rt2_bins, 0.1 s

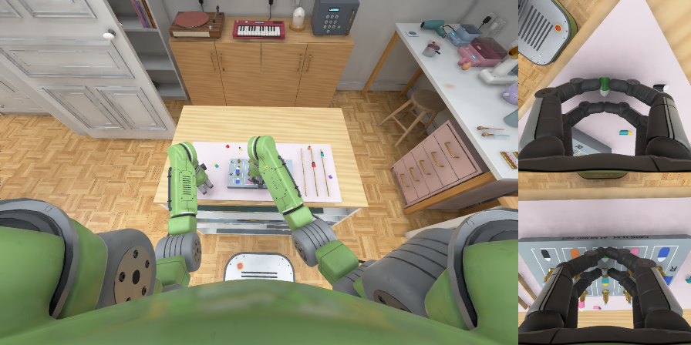R 465 2 61, 9 1 -100, -1 100 1, 0, tips 18 -5 146, 18 8 146, -18 12 147, -18 -12 147. L 448 262 18, 2 -2 -100, 71 71 0, 8, tips 19 12 131, 18 -12 131, -18 -6 130, -18 6 130. Base. Camera 97 2 781, 48 1 -87, 2 -100 0

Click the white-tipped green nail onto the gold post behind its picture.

0 130 128 129 130 139 130 255 128 128 128 128 128 128 128 128 128 128 128 128 128 128 128 128 128 128 255 128 128 128 128 128 128 128 128 128 128 128 128 128 128 128
